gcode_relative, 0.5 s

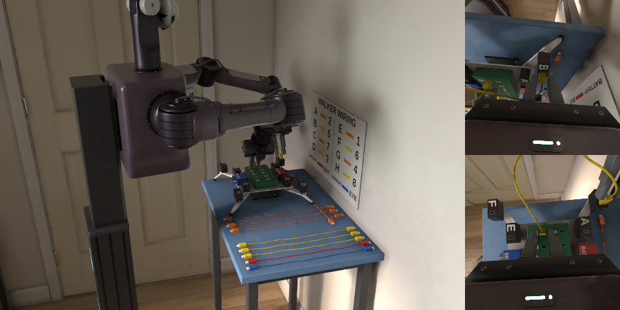R 471 210 106, 8 53 -84, 99 -15 0, 19. L 610 266 104, -8 -54 -84, 99 -14 0, 19. Base. Camera -182 -1215 789, 34 86 -38, 93 -37 -2

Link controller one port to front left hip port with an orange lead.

T1 G91 G1 X-4.8 Y-39.3 Z61.8 A-0.5 B0.2 C0.0 S18.9
T2 G91 G1 X5.6 Y33.6 Z67.0 A1.9 B-0.5 C0.0 S18.9
